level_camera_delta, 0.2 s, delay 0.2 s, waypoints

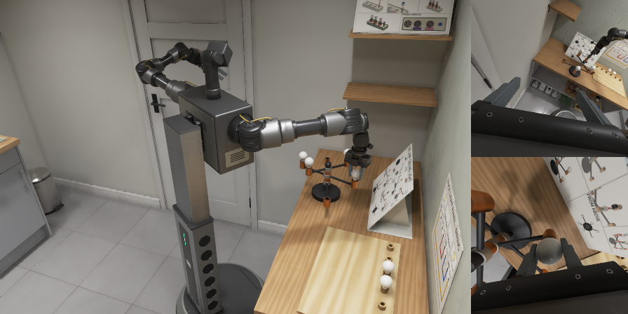R 528 1006 1511, 0 100 1, 77 1 -64, 43. L -107 666 2105, 81 56 -19, -14 -13 -98, 110. Base. Camera 1186, -3 50 87, 100 5 0

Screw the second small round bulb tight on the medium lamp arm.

R498499501499606500492 L499500500 B500500500
